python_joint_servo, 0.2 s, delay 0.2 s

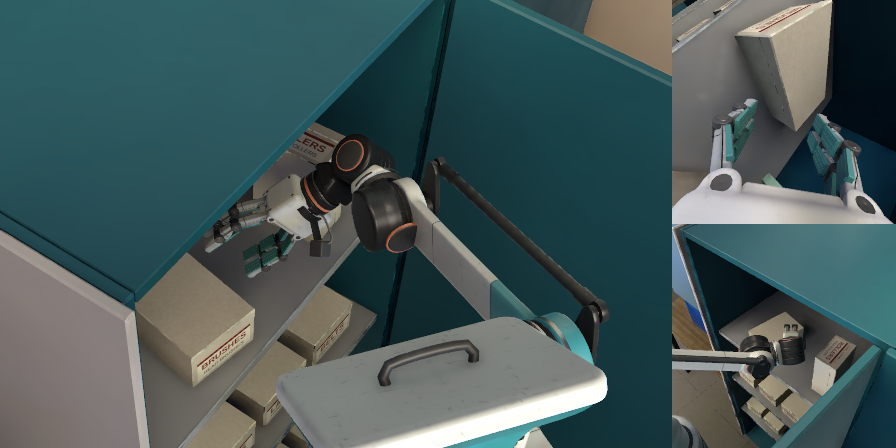R joints 14 4 110 47 80 9, 592 48 109, 34 66 -67, 31 59 74, 82. Torso joints 221. Camera -309 641 1453, 48 -43 -76, -59 -80 7
arm.servo_j([0.250, 0.071, 1.927, 0.829, 1.404, 0.151])
arm.gripper.move(0.082)
torso.move(0.221)

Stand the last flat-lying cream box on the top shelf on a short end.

arm.servo_j([0.214, 0.102, 2.000, 0.824, 1.378, 0.178])
